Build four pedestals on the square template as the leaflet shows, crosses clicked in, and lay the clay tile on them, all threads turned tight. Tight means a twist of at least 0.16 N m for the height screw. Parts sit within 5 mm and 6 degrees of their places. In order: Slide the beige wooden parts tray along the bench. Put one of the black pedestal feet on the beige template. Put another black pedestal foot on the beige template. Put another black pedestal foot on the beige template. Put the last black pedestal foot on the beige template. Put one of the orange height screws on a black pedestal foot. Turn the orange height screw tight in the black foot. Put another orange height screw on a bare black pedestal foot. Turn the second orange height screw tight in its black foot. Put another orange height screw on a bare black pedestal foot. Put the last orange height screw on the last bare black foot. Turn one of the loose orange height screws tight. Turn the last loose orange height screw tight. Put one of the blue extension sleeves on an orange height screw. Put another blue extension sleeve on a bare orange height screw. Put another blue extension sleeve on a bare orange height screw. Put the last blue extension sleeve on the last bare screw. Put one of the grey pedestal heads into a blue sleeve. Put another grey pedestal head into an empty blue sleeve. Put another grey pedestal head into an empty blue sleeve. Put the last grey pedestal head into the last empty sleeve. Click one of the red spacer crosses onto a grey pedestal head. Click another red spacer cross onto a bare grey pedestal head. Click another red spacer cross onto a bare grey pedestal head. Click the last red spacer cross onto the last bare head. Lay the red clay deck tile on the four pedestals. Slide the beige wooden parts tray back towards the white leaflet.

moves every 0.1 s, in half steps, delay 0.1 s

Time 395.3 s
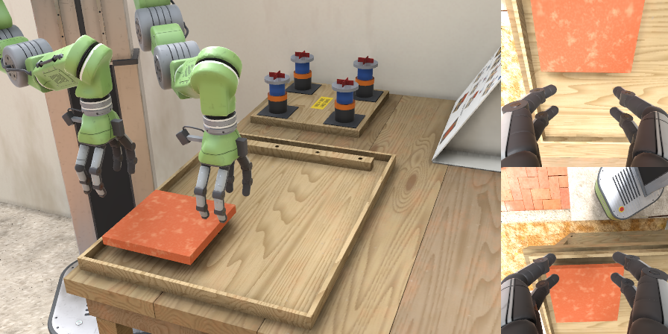C527 R419646531500600500542500591085t518450647i518550646m482550647r482450647e369600588 L480646502500600500542500591084t518550647i518450647m482450647r482550647e455600573

R498574501 L504572503503498505500
R498564501 L501562502
R498554501 L499552503
R499540503 L497540504
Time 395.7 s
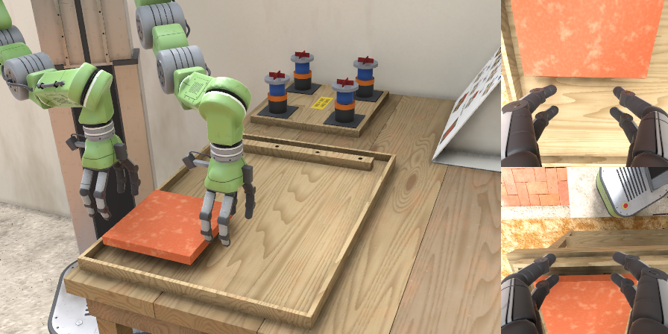C527 R419661531503600499541499591085t518450647i518550646m482550647r482450647e367608589 L481661503496600502541499591084t518550647i518450647m482450647r482550647e456603573

R506520499 L491520504
R513506496 L484506508
R517498494 L481498511
R515498495 L483496511
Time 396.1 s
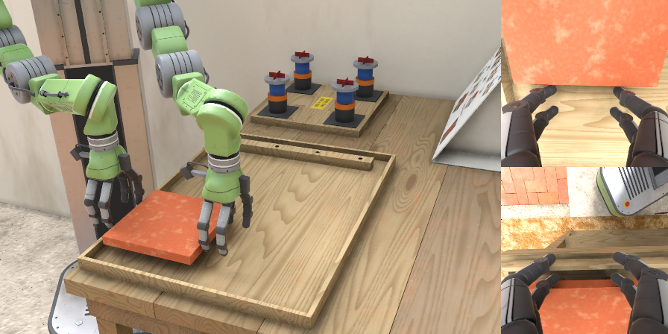C527 R421665530503600499541500591085t518450647i518550646m482550647r482450647e368610589 L479665503496600502541500591084t518550647i518450647m482450647r482550647e455606575

R513498496 L483498511
R515496495 L477500511
R519496493 L472500511
R523496493m500499500 L468500511t502502500
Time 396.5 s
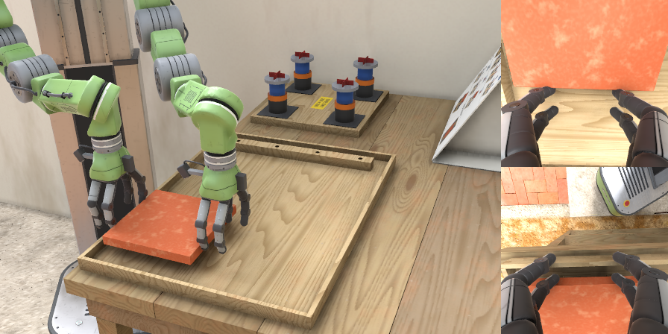C527 R422665529502600500542499591085t518450647i518550646m482552647r482451647e370609587 L479664504499600501540500592084t517549647i518448647m482450647r482550647e454608576

R523496493r500498500 L466502512
Rm500498500r500497500 Lt503503500
Lt503504499i500503499
Rm500497500r500497500
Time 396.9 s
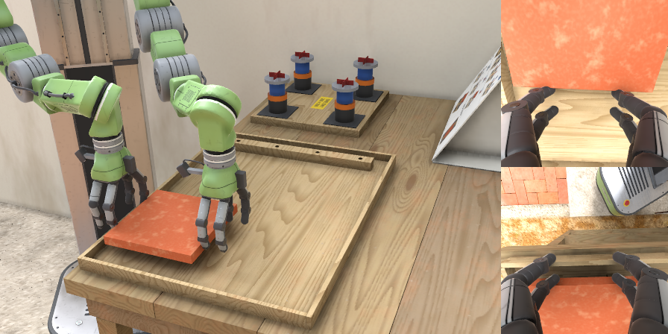C527 R423665529502600500542499591085t518450647i518550646m482552646r482451646e370608587 L479664504500600500539500592084t516548647i518448647m482450647r482550647e453609577

Lt504505499
R519486493m500497501r500496500 L463498511t505505500
R517470494m500497501 L461482512i500503500
R519446493m500497501 L463462511502506508500i500503500
R520416490r500496500 L465440510t505505499i500503500
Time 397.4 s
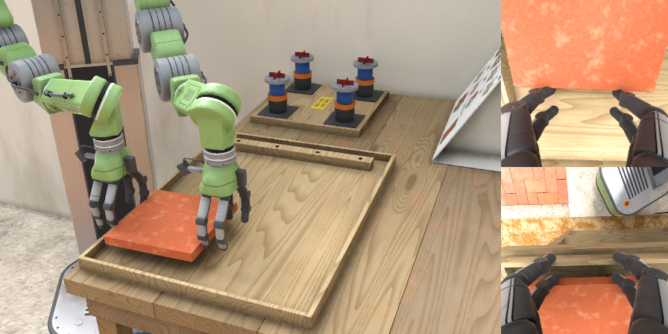C527 R423665529502600500541499591085t518450647i518550646m482551647r482450646e370608587 L479662504500600501539499592085t516550647i518449646m482450647r482550647e453609577

R522390489m500497500 L468422511t505504499
R521384492 L466414512t506504499
R516384492495498494500 L463416516503502510500
R507388488496492493500 L459420520503496510500
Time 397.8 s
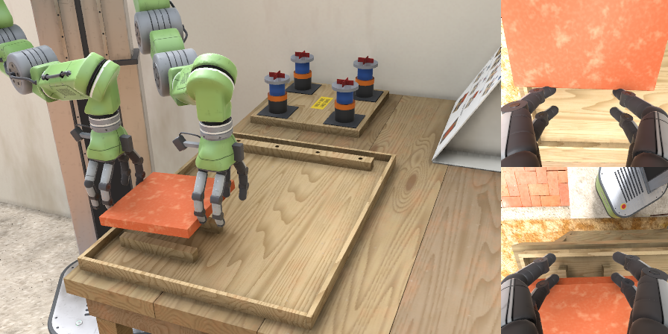C527 R422652529501600500541499591085t518450647i518550646m482551647r482450647e371602586 L479647505501600500540500592085t518550647i518449647m482450647r482550647e453604576

R495400485497484495500 L451432531503486510500t505505499
R482416482497478495500m500497499 L442446542503480510500
R479436484497474495500r500496499 L437464549503476510500t505505499
R479458484497472495500 L433482550503474510500i500503499
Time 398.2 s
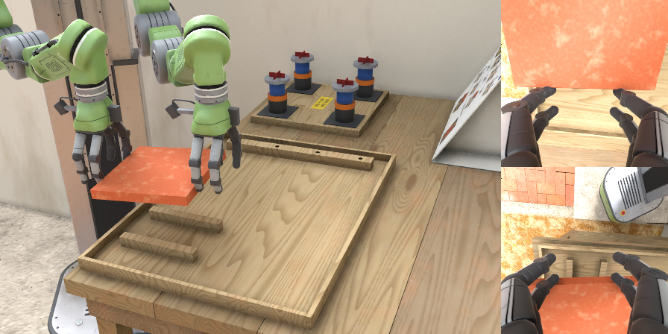C527 R418636527501600500530499595085t518450647i518550646m482551647r482450647e369593585 L477633509500600500529500596085t518550647i518449647m482450647r482550647e452598578

R485472487499474494500r500495499 L437494544503476510500t505505499
R494478492499480494500 L441500534503482510500
R505478497499490494500m500496500 L450498520500490509500
Rr500495499 L459496511i500503500
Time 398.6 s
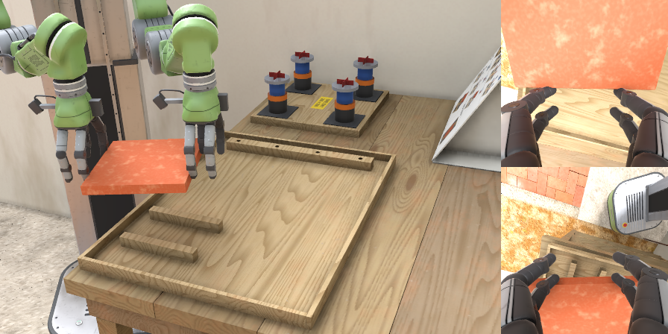C527 R410633524501600500510500600085t518450647i518550646m482551647r482450647e365590585 L471631518500600500510500600085t519551646i518450646m482450647r482550647e448596587

R522480505499502494500r500495499 L464494504
hold
Rr500494499
Rm500496499 B500500504
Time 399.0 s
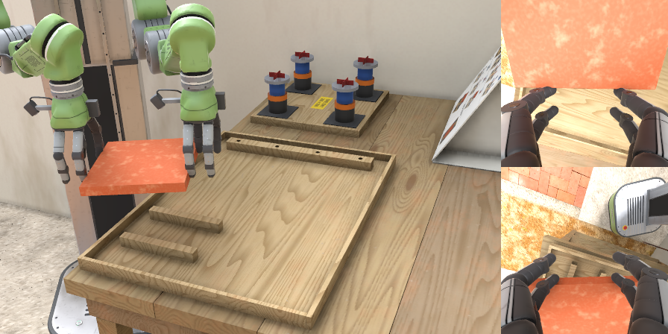C527 R409634523501600500507500600085t518450647i518550646m482551647r482450647e365590584 L470631519500600500507500600085t519551646i518450646m482450647r482550647e448596588

B499502515
Lt504504500i500502500 B498503532
Rm500496500 B497505549
B496507561
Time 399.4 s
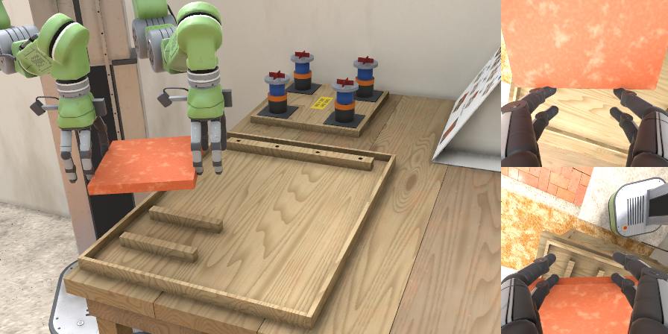C527 R414634525501600501503499600085t518450647i518550646m482550646r482450647e368590584 L475631523501600500503500600085t519551646i518450647m482450647r482550647e451596591

Li500503500 B496508569
B496509572
Re504488503 L472500494498504510500 B496508570
L471502487 B497508563
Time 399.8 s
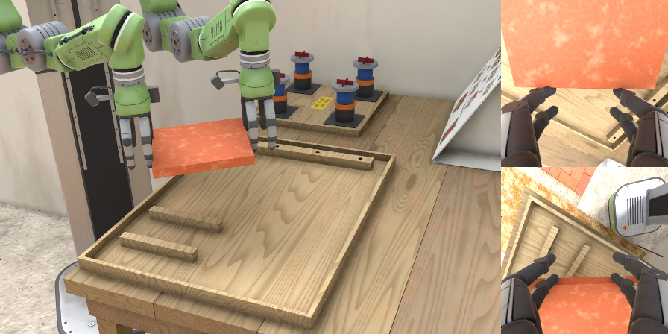C527 R440633537501600500484500599085t518450647i518550646m482550647r482449647e384590585 L501631547501600500484500599085t519550647i518450647m482450647r482550647e464596608

Lt503504499 B498506552
B499504537
B500502520
hold
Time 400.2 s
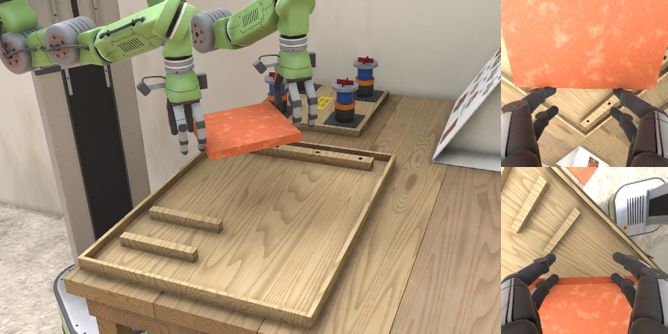C527 R460633550501600501469500595085t518450647i518550646m482550647r482450647e398589589 L519631570500600500468500595085t519550647i518450647m482450647r482550647e473596624

B500500502
B499500503
B499500505
B499501507
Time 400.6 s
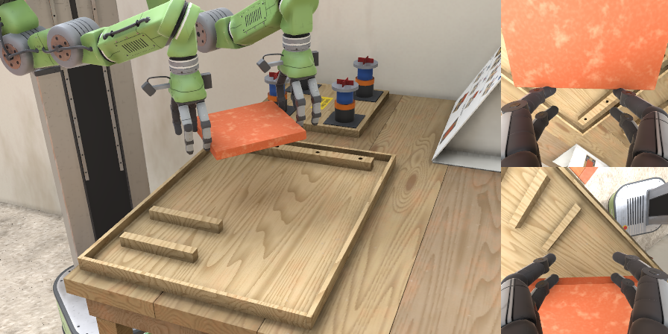C527 R461633550501600501467500595085t518450647i518550646m482550647r482449647e399589589 L520631571500600500467500594085t518550647i518449647m482450647r482550647e474596625

Lt504505499 B499501509
B499501510
B499501511
B499501513
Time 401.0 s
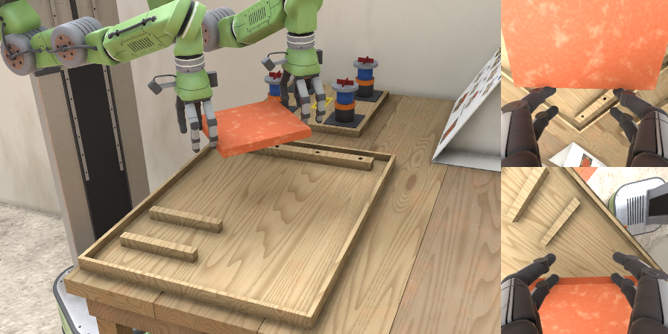C527 R465633552501600501465499594085t518450647i518550646m482550647r482449647e401589590 L522631574500600500465500594085t518550647i518449647m482450647r482550647e475596628

L472498489 B499501515
B499501515
Li500504499 B499502516
B499502516
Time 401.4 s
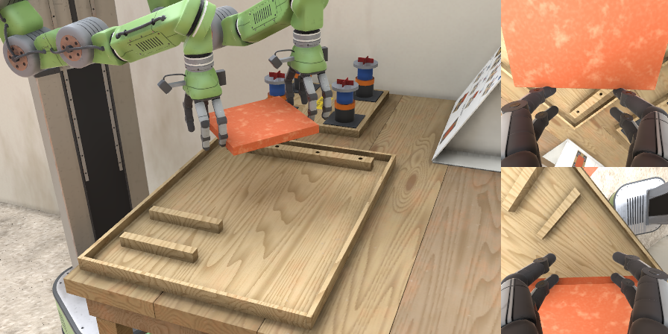C527 R469634555501600501462499592085t518450647i518550646m482550647r482449647e404589591 L526631579500600501461499592085t518550646i518449647m482450647r482550647e476596632

Lt503506499 B499502517
Rm500497500 B500502517
B500502518
B500502518
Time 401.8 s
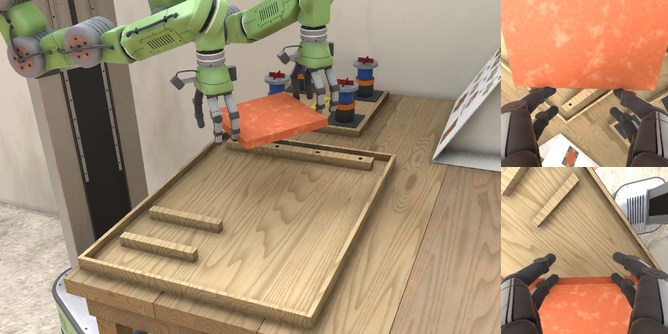C527 R475634560501600501457499590085t518450647i518550646m482550647r482450647e408589594 L531631587500600501456500590085t518551646i518450646m482450647r482550647e478596639

Lt504505500 B500502517
B500502517
Li500503500 B500502517
B499503518
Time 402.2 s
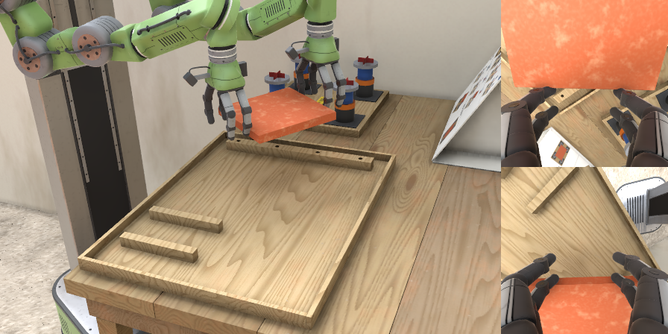C527 R481634566501600501452499588085t518450647i518550646m482551647r482450647e411589596 L535631596500600501452500588085t518551647i518450646m482450647r482550647e479596644

B499503517
B499502517
B499501516
B499501515
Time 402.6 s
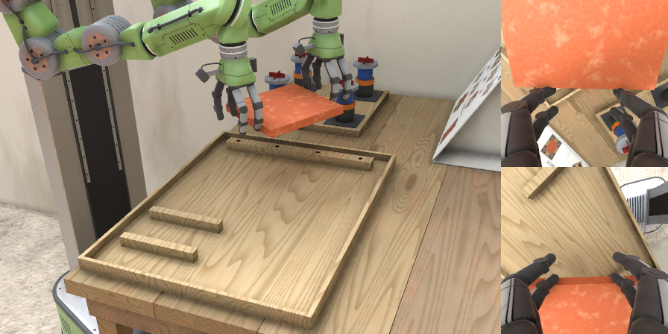C527 R487634572501600501448500585085t518450647i518550646m482551647r482450647e415589599 L539631604500600501447500585085t518550647i518449646m482450647r482550647e480596650

Lt504505499 B499502513
B499502512
B498502510
L470496488 B498502509
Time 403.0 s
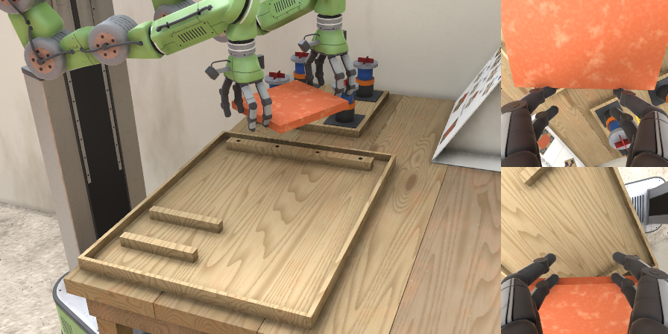C527 R491634576501600501445499583085t518450647i518550646m482551647r482450647e417589600 L542631610500600501444499583085t518550647i518449646m482450647r482550647e480596655

B498502508
B499501507
Rm500496499 L466496485i500504501 B499500505
Rr500494498 Lt504506499 B499500503
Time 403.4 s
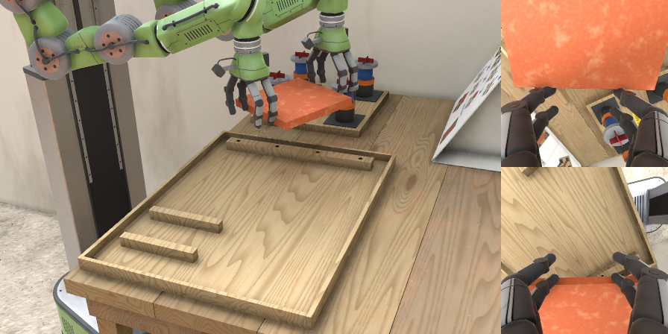C527 R493634579500600501442499582085t518450647i518550646m482551647r482450647e418590602 L544631615500600500442500581085t518550647i518449646m482450647r482550647e480596658

hold
R510480524 L466496485i500504500 B500501506
R511480526r500493499 B499502520
Rm500495500 B499504536
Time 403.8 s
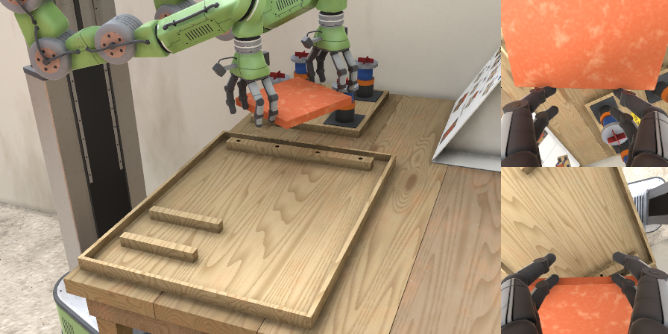C527 R494633580500600501442499581085t518450647i518550646m482551646r482450646e418590602 L543631617500600500441500581085t518550647i518449647m482450647r482550647e479596659

R516482532 Lt504506498i500504499 B499504543
B499504535
Rr500493499 B499503516
B498504499
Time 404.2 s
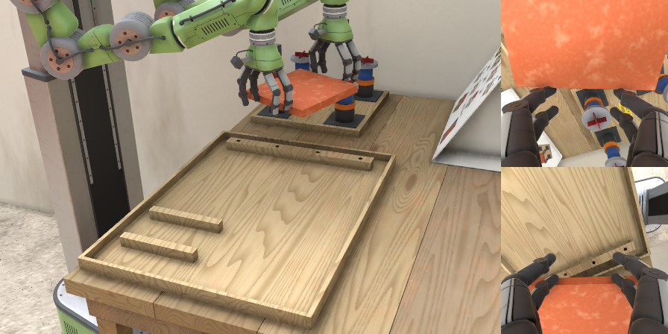C527 R503633594500600501433499574085t518450647i518550646m482551646r482450646e426590607 L548631636500600500432500573085t518551646i518450647m482450647r482550647e479596671

B497505493
Rm500495501 B496506497
Lt505505500 B497505501
Li500503500 B498504504
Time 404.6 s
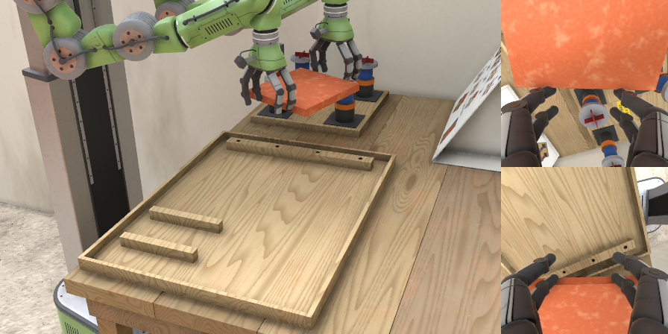C527 R503634594500600502432499573085t518450647i518550646m482550646r482449646e426590607 L548631636500600501431500573085t518551646i518450647m482450647r482550647e479596671

Rm500496500r500493499 B499504505
B500504507
B500504508
Rr500494500 B500504509
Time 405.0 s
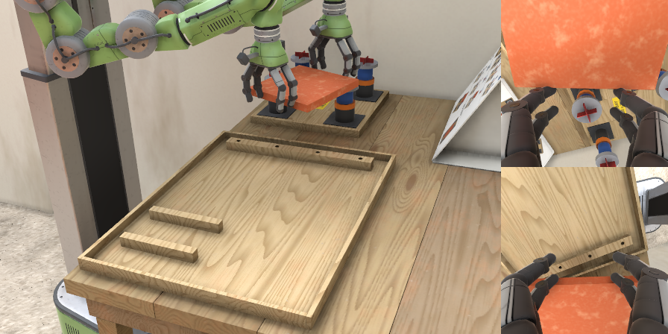C527 R505633599500600501430499571085t518450647i518550646m482550647r482449646e428589609 L549631643500600500430500571085t519551647i518450647m482450647r482550647e480596674

R511480523 B500505510
B500505512
Rr500494499 B500504513
Rm500497499 B501503514
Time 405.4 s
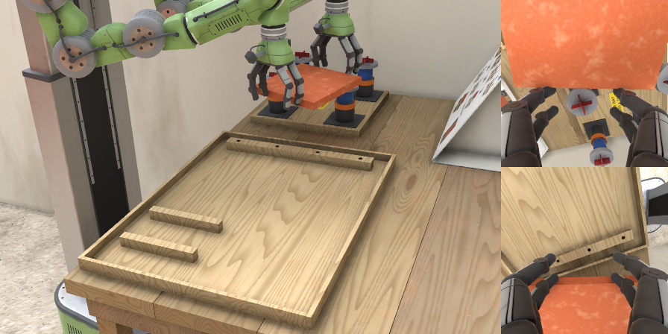C527 R509633604500600501427499569085t518450647i518550646m482550647r482449647e431589612 L551631649500600501427500568085t519550647i518449647m482450647r482550647e480596679

B501502516
B502502517
B502501517
Rr500494498 Lt504506500 B502501517
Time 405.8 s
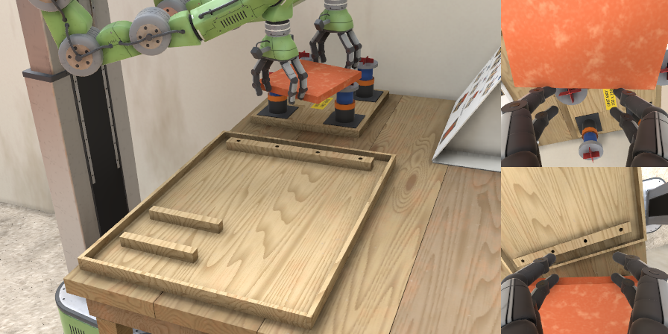C527 R511633611500600501424500565085t518450647i518550646m482551647r482450647e434590615 L551631658500600501424500565085t519550647i518449647m482450647r482550647e480596684

B502501518
L481500474 B503501519
Lt504506499 B503500520
Rm500496500r500493499 L481498471 B502500519
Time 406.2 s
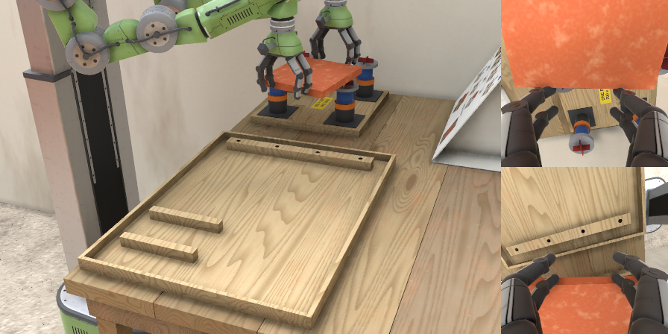C527 R515633618500600501421500561085t518450647i518550646m482551646r482450646e438589618 L552631667500600501421500561085t519551647i518450647m482450647r482550647e481596689

B501500517
B501501515
Rm500496500r500493499 Lt503506498 B501501514
Li500503499 B501502513
